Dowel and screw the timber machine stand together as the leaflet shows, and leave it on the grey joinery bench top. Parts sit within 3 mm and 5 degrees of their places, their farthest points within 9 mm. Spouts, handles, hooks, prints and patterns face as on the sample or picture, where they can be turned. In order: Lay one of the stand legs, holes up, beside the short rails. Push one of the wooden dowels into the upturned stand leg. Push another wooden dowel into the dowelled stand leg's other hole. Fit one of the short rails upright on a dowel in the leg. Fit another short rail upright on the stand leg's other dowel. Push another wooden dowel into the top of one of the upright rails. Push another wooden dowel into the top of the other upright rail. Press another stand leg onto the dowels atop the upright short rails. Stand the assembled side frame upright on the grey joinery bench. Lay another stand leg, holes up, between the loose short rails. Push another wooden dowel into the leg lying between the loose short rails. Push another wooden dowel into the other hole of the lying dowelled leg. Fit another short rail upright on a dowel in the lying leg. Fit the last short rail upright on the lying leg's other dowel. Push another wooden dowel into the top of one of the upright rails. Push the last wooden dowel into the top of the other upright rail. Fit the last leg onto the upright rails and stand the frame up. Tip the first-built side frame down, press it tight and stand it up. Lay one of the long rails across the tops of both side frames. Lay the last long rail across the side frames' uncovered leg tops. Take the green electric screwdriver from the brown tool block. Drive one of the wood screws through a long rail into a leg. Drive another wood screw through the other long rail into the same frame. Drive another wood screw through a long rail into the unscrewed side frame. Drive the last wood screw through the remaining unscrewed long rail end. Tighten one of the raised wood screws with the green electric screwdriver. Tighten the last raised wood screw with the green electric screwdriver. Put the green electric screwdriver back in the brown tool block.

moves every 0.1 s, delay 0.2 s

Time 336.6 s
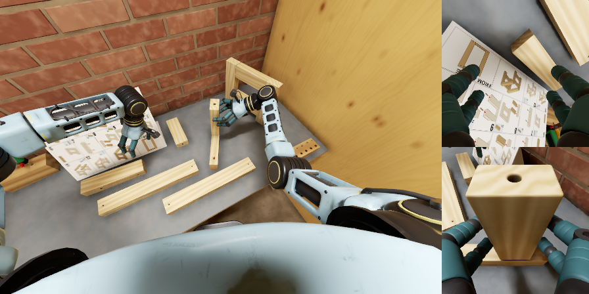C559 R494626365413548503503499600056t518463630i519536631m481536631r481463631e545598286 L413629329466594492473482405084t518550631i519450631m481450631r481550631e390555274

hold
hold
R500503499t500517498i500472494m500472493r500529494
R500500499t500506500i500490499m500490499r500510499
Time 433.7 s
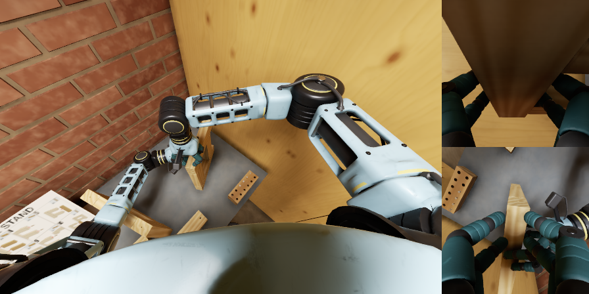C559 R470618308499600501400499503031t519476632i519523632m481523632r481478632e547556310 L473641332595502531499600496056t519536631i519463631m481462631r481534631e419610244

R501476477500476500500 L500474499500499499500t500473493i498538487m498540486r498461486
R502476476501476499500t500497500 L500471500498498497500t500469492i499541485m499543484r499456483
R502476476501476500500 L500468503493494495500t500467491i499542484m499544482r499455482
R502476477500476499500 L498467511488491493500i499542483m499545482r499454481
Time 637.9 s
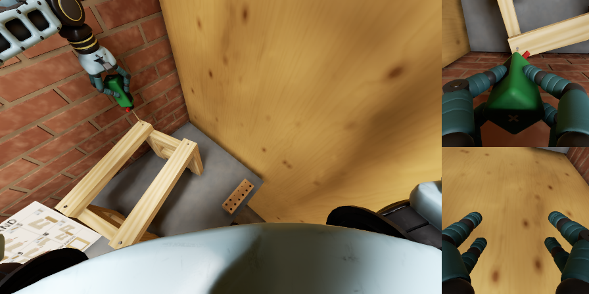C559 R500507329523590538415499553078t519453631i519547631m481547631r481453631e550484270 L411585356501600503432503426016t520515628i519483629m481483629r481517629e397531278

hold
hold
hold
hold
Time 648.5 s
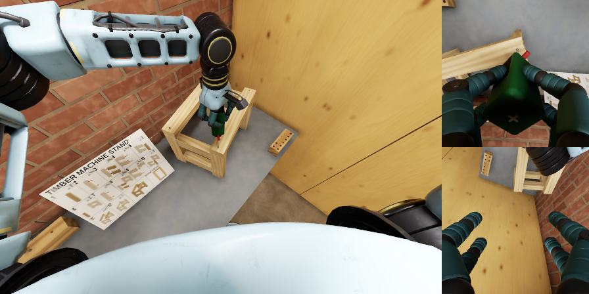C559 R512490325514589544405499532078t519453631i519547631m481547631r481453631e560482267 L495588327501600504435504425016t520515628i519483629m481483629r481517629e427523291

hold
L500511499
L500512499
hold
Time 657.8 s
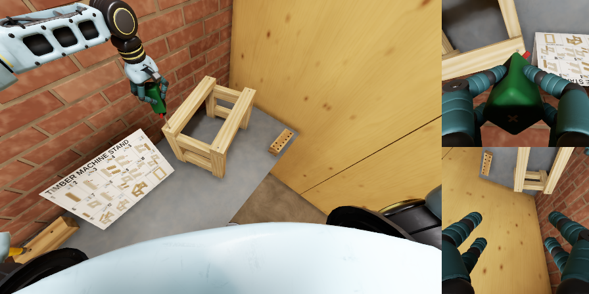C559 R512490325514589544405499532078t519453631i519547631m481547631r481453631e559482267 L441588352501600504433504425016t520515628i519483629m481483629r481517629e403529283

hold
hold
L499514500
hold
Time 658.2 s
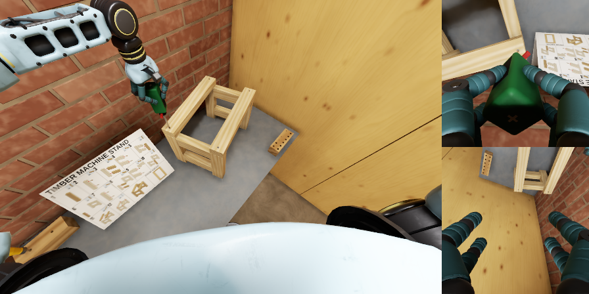C559 R512490325514589544405499532078t519453631i519547631m481547631r481453631e559482268 L441588352501600505434504425016t520515628i519483629m481483629r481517629e402529284

hold
L499514500
hold
L499514500
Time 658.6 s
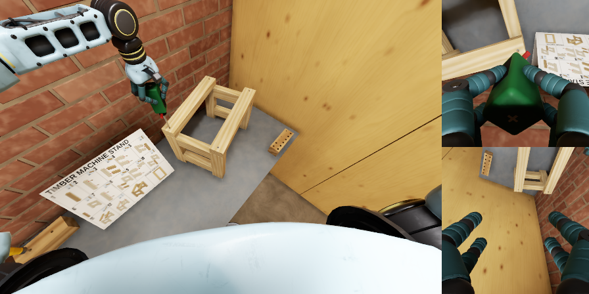C559 R512490325514589544405499532078t519453631i519547631m481547631r481453631e559482267 L441588352501600505434504425016t520515628i519483629m481483629r481517629e402529284

L499514500
L499514500
L499514500
L499514500
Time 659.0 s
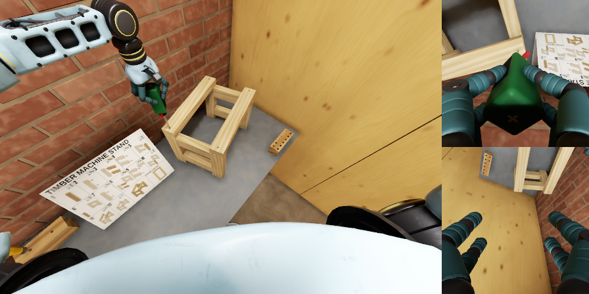C559 R512490325514589544405499532078t519453631i519547631m481547631r481453631e559482267 L441588352501600505434504425016t520515628i519483629m481483629r481517629e402530284

L499514500
L499514500
L499514500
L499514500
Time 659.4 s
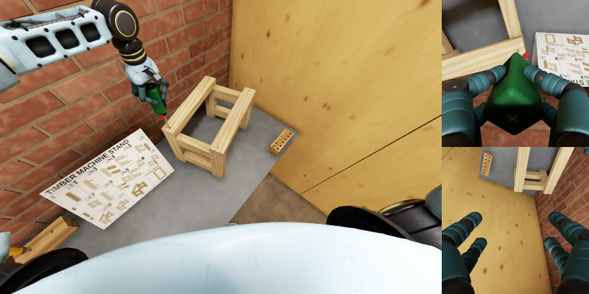C559 R512490325514589544405499532078t519453631i519547631m481547631r481453631e559482267 L441589352501600505434504425016t520515628i519483629m481483629r481517629e402530284

L499514500
L499514500
L499514500
L499515500
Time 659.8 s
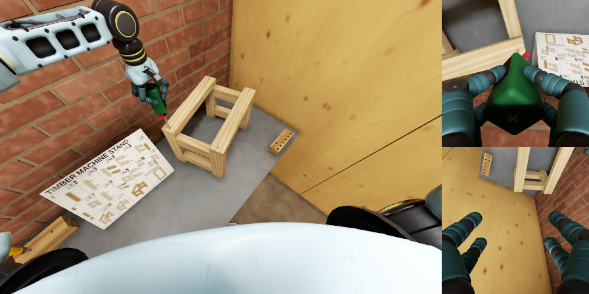C559 R512490325514589544405499532078t519453631i519547631m481547631r481453631e559482267 L441589352501600505434504425016t520515628i519483629m481483629r481517629e402530284

hold
hold
hold
hold
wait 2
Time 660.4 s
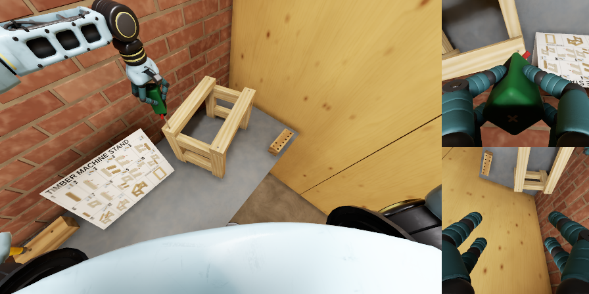C559 R512490325514589544405499532078t519453631i519547631m481547631r481453631e559482268 L441589352501600505434504425016t520515628i519483629m481483629r481517629e402530284

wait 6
L499505501
L499495500
L499489501
L500485499
L501485497
hold
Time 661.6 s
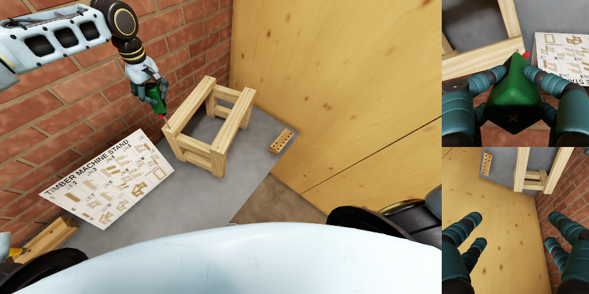C559 R512490325514589544405499532078t519453631i519547631m481547631r481453631e560482266 L442588351501600504433503426016t520515628i519483629m481483629r481517629e403529282

hold
hold
hold
L500500500
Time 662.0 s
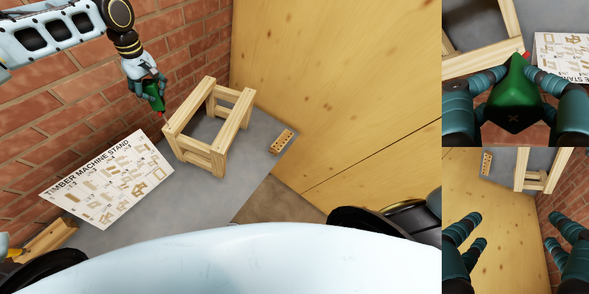C559 R513489324514589544405499532078t519453631i519547631m481547631r481453631e560482266 L442584351502600504432504426016t520515628i519483629m481483629r481517629e403528282

hold
L498497496
L494493492500500499500e495495495
L485493484499500496500
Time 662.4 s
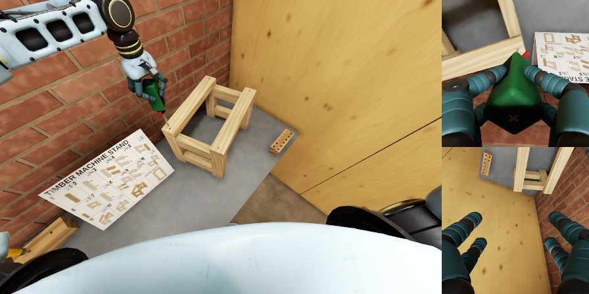C559 R512490324514589544405499532078t519453631i519547631m481547631r481453631e560482265 L442585351502600504432504427016t520515628i519483629m481483629r481517629e403528281

L473496475498499491500
L461501467497498486500
L452504461497498483500
L448506458497497481500
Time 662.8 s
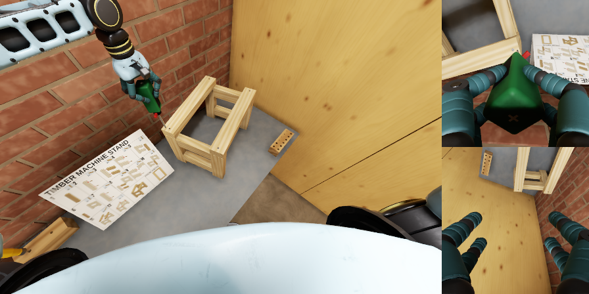C559 R513490324514589544405499532078t519453631i519547631m481547631r481453631e560482265 L435583345508600502433507426016t520515628i519483629m481483629r481517629e392529274

L447507456497497481500e460520448
L449507456496496482500e468519449
L450508456496494484500e474519448
L450509457496492485500e480518451
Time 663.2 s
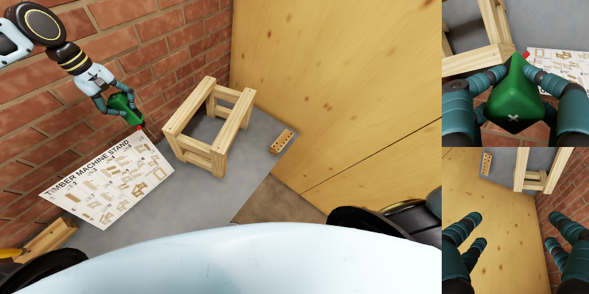C559 R512490324514589544405499532078t519453631i519547631m481547631r481453631e561482265 L418586331530595500439519423016t520515628i519483629m481483629r481517629e378536255

L450510457496490487500
L449511457496488488500
L449512456496487489500
L449512456496487491500
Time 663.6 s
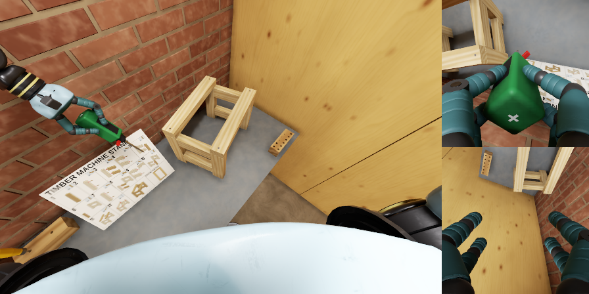C559 R513490324514589544405499532078t519453631i519547631m481547631r481453631e560482266 L401589317547589500451526417016t520515628i519483629m481483629r481517629e371542238

L450512457495487494500
L450512458495486498500
L451514458495486500500
L451515458495486502500
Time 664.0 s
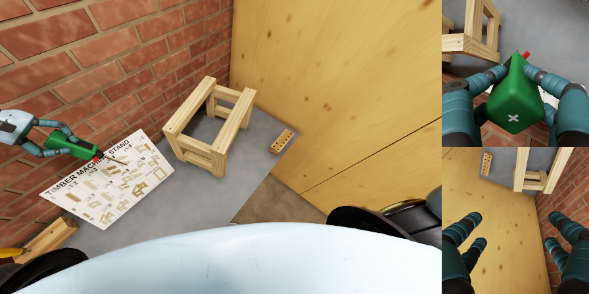C559 R513490324514589544405499532078t519453631i519547631m481547631r481453631e561482266 L385593304555583504466527410016t520515628i519483629m481483629r481517629e371546227

L450516458495486502500
L450517459494487504500e504507482
L450518460494488507500
L451519461494489509500
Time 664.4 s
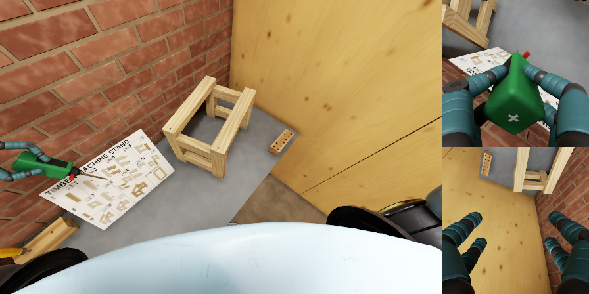C559 R513490324514589544405499532078t519453631i519547631m481547631r481453631e561482266 L368599290554584509481522404016t520515628i519483629m481483629r481517629e371549216

L452521461494490511500
L453523462495490512500
L453525463495490512500
L453527464495491513500
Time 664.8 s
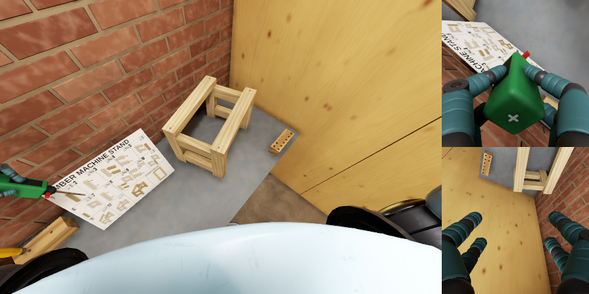C559 R513489325514589544405499532078t519453631i519547631m481547631r481453631e561482266 L348607276543590510495513401016t520515628i519483629m481483629r481517629e373550210

L454530465495492514500
L456534467495494516500
L458538469496495517500
L463542473496496518500
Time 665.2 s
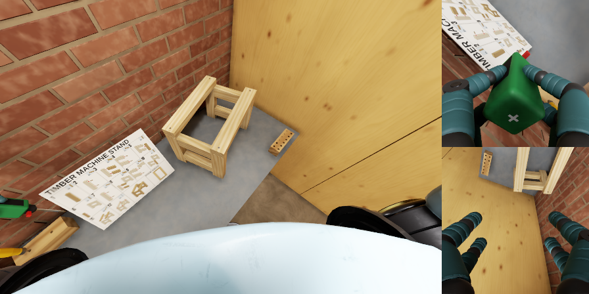C559 R513489325514589544405499532078t519453631i519547631m481547631r481453631e561482266 L331617264529595509504508400016t520515628i519483629m481483629r481517629e373550210

L468546477496496518500
L476545482496496516500
L485540488497496513500
L493528493498497509500
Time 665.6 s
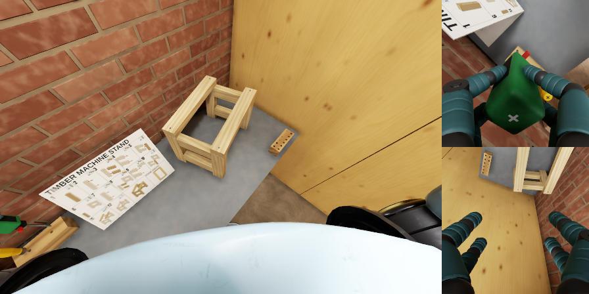C559 R513489325514589544405499532078t519453631i519547631m481547631r481453631e561482267 L318633255509599505508504400016t520515628i519483629m481483629r481517629e372550213

L498514497
L501504498500500503500
hold
hold
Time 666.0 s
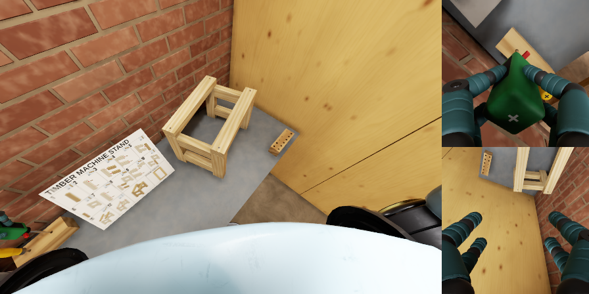C559 R513489325514589544405499532078t519453631i519547631m481547631r481453631e561482266 L315643253499600503511503401016t520515628i519483629m481483629r481517629e372551215

hold
L501501500
L500504501
L500506501
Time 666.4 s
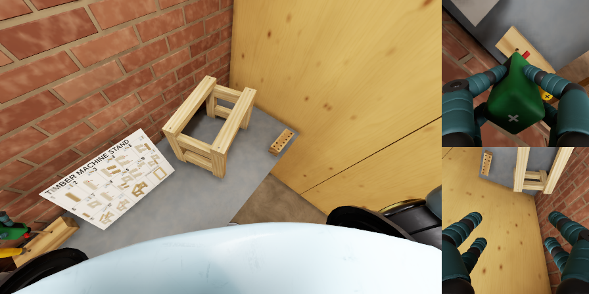C559 R513489325514589544405499532078t519453631i519547631m481547631r481453631e561482267 L314643253498600503510503401016t520515628i519483629m481483629r481517629e372551215

L501507499
L502511499
L502515498
L502520499
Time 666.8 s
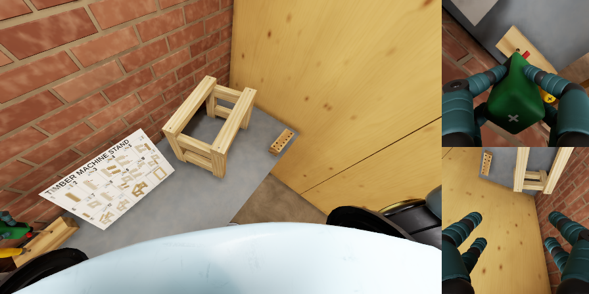C559 R513489325514589544405499532078t519453631i519547631m481547631r481453631e561482266 L314646253499600503510503401016t520515628i519483629m481483629r481517629e372551218

L501524499
L501523500
L501520500e502516520
L502515499
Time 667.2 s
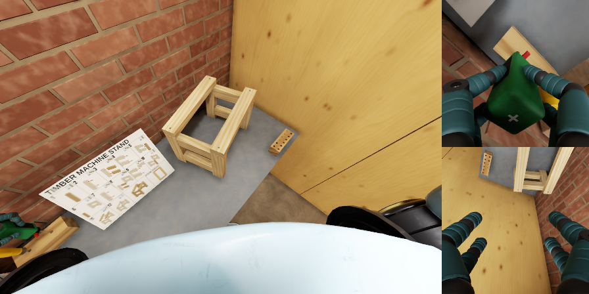C559 R513489325514589544405499532078t519453631i519547631m481547631r481453631e561482267 L314653253499600503510503401016t520515628i519483629m481483629r481517629e371553224

L503512498t499472484i500543468m500543468r500458469
Lt499490496i500517493m500517493r500483493
Lt500501500i500499500m500499500r500501500
L502499499t499503500i500497500m500497500r500503500
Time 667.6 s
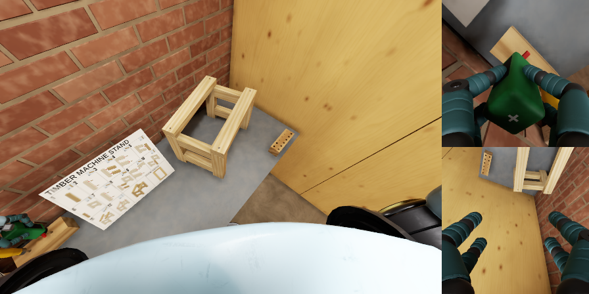C559 R513490325514589544405499532078t519453631i519547631m481547631r481453631e561482266 L314661253499600503510503401016t521515628i519483630m481483629r481517629e372558230

Lt499504500i500496500m500496500r500504500
Lt499513502i500488501m500488501r500512501
Lt499516502i500486500m500486500r500514501
Lt499513502i500489501m500488501r500511501
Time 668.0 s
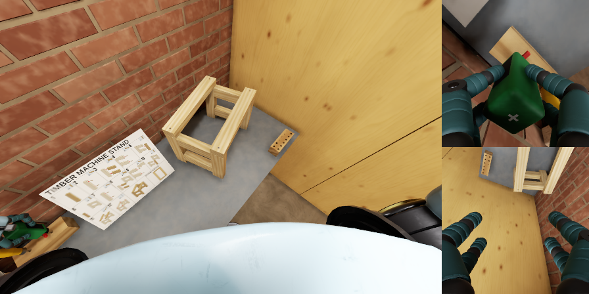C559 R513490325514589544405499532078t519453631i519547631m481547631r481453631e560482266 L314661253498600503510503401023t520519628i519479630m481480630r481521629e372558230

Lt499504501i500496501m500495501r500505501
Lr500501501
Li500501500m500501500
Lr500499500
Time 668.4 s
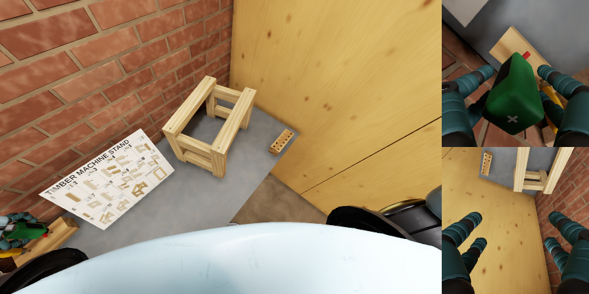C559 R513490325514589544405499532078t519453631i519547631m481547631r481453631e561482266 L314661253498600503510503401050t519533631i519467631m481467631r481533631e372558230

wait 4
L503497499
L503496499
L503497499
hold
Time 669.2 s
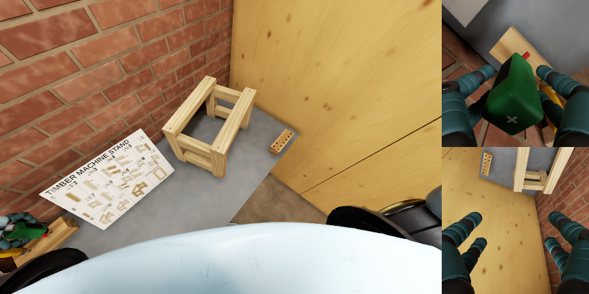C559 R513490325514589544405499532078t519453631i519547631m481547631r481453631e561482266 L314661253498600503510503401048t519532631i519468631m481468631r481532631e372558230

hold
L502497499
L502489499
L502479499
L501468499
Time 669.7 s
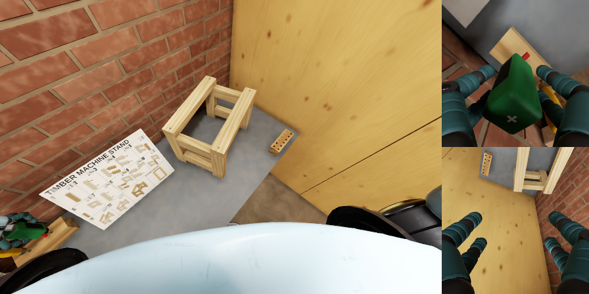C559 R513490325514589544405499532078t519453631i519547631m481547631r481453631e561482266 L315660253498600503510503401048t519532631i519468631m481468631r481532631e371557229

L501461498
L502457499
L502457499
L502462499
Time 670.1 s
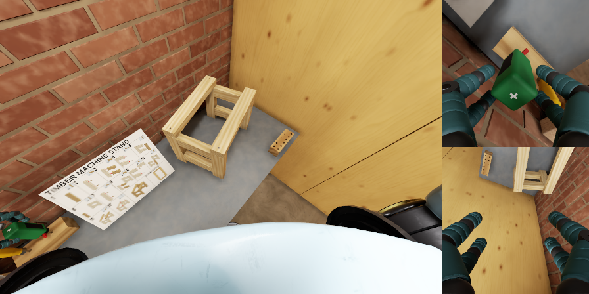C559 R513490325514589544405499532078t519453631i519547631m481547631r481453631e561482266 L314650253498600503510503401048t519532631i519468631m481468631r481532631e371551219

L501470499
L501482499
hold
hold
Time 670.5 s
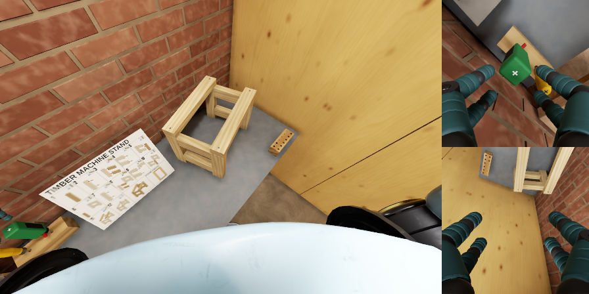C559 R513490325514589544405499532078t519453631i519547631m481547631r481453631e560482267 L314637253498600503510503401048t519532631i519468631m481468631r481532631e372548212

hold
hold
hold
hold
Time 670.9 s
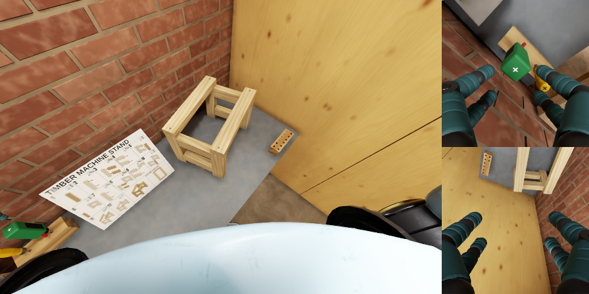C559 R513490325514589544405499532078t519453631i519547631m481547631r481453631e561482266 L314636253498600503510503401048t519532631i519468631m481468631r481532631e372548212

hold
hold
hold
hold
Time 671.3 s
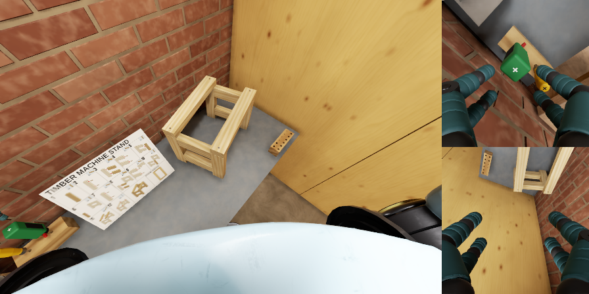C559 R513490325514589544405499532078t519453631i519547631m481547631r481453631e561482267 L314636253498600503510503401048t519532631i519468631m481468631r481532631e372548212

hold
hold
hold
hold
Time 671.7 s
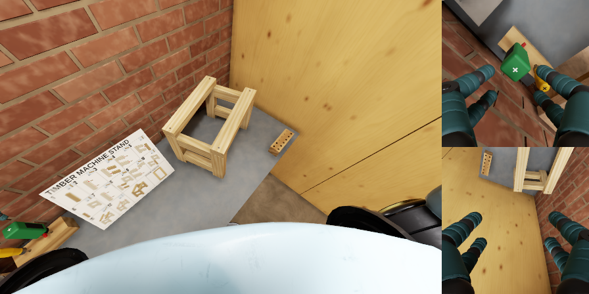C559 R513490325514589544405499532078t519453631i519547631m481547631r481453631e561482266 L314636253498600503510503401048t519532631i519468631m481468631r481532631e372548212

done
